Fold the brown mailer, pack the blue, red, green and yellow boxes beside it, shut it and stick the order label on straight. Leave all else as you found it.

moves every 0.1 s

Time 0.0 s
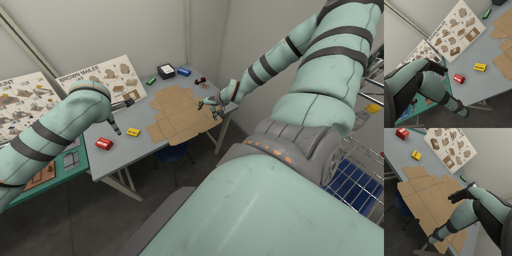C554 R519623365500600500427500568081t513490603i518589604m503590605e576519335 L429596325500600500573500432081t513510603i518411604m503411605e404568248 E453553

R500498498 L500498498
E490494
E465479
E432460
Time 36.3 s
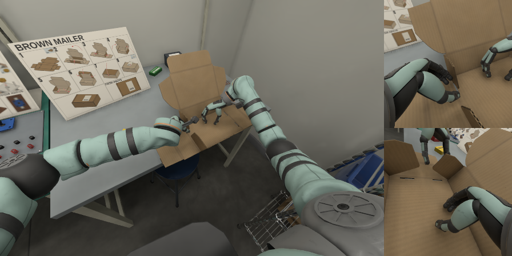C551 R530619359497594466403505522031t513518604i518561605m503561605e580594306 L503610342553581527553494415026t513480605i517441605m504441605e424573275 E478540

L534499525499500511500e551480517
Rm497520504 L525504532499500510500e550481512
L513507532499500508500e542488506
L504508527500500506500e532491502
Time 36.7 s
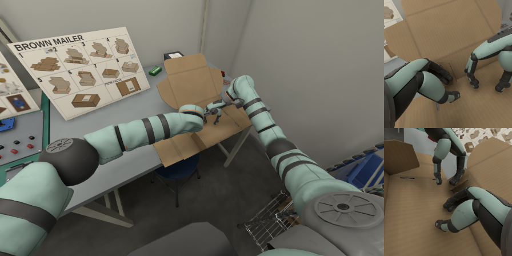C551 R530618359497594467403505522031t513518604i518561605m503562605e579594306 L512613355541588525553499415026t513480605i518442605m504441605e445566280 E478540

L500505515i500499501e518494501
L499501505
hold
L499500501500500500500
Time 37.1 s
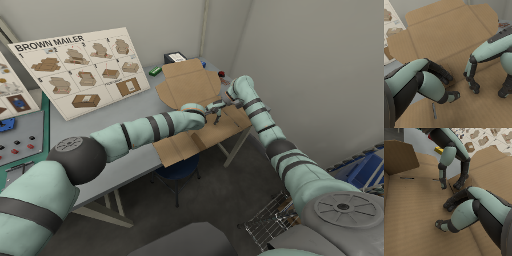C551 R530619359497594467403505522031t513518604i518561605m503561605e579594306 L512614358540588526553500415026t513480605i518441606m504441605e449565280 E478540

hold
Rm497519503
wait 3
L498499501
hold
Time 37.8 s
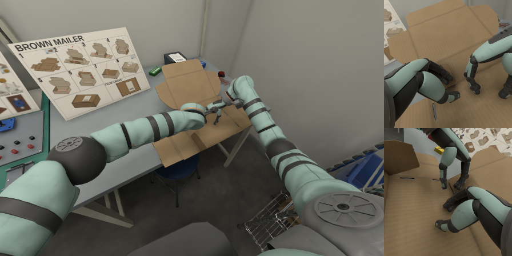C551 R530619359497594467403505522031t513518604i518561605m503561605e579594306 L512614358540588526553501415026t513480605i518441606m504441605e449565280 E478540

hold
hold
L500500500e501508498
Le503522494
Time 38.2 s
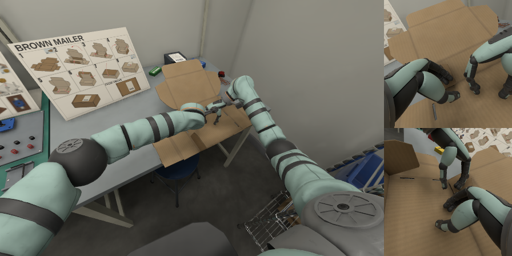C551 R530619359497594466403505522031t513518604i518561605m503561605e579594306 L512614358540588525553500415026t513480605i518441606m504441605e450566280 E478540

Le506530490
Le509531488
Rm497519504 Le513529487
Le516527486
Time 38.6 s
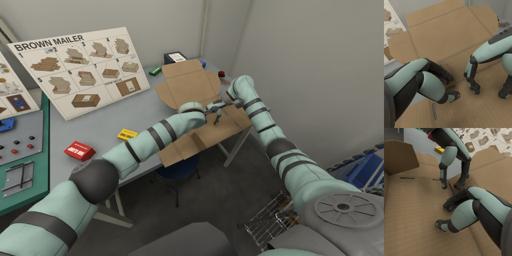C551 R530619359497594466403505522031t513518604i518561605m503561605e579594306 L512613358540588525553500415026t513480605i518441606m504441605e453579275 E478540

Le519523485
Lm499499501e519519486
hold
hold
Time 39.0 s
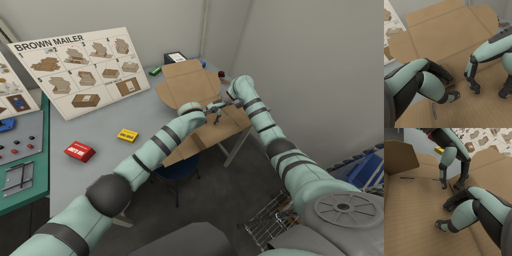C551 R530618359497594467403505522031t513518604i518561605m503561605e579594306 L512614358540588525553500415026t513480605i518441606m503441606e459586270 E478540

hold
R500504499500500499500
R500501499500500500500 Lm500500499
R499501499500500500500
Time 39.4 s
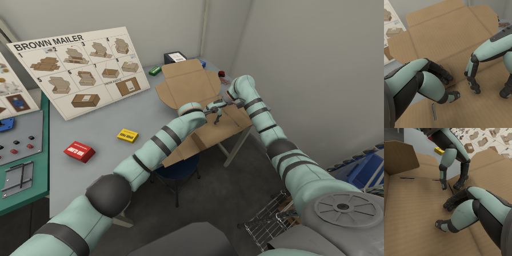C551 R530618359496594467403504522032t513518604i518561605m503565607e580593305 L512614358539588525553500415026t513480605i518441606m503441605e459586269 E478540

R499502499m498516502
Rm498514501 Lm501499500
Rm498512501
Rm499510500
